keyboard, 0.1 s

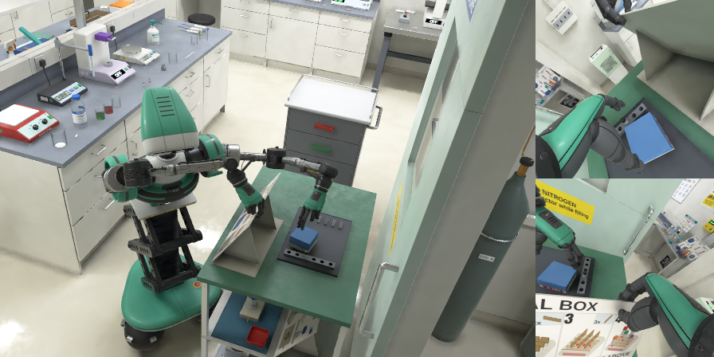R 55 1131 1342, 13 99 9, 73 -3 -68, 2, tips 12 37 123, 25 53 125, 7 57 127, -10 43 56, -22 41 51. L 275 1235 1448, -2 100 0, 49 1 87, 96, tips 15 12 123, 24 -106 124, 7 -106 125, -10 -40 66, -21 -39 59. Base. Camera 1386, 5 58 81, 100 -9 0

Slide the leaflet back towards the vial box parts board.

R> z9 thumb 1 -3 1 index 1 5 1 middle 0 6 0 ring 0 -1 1 little 0 -1 1
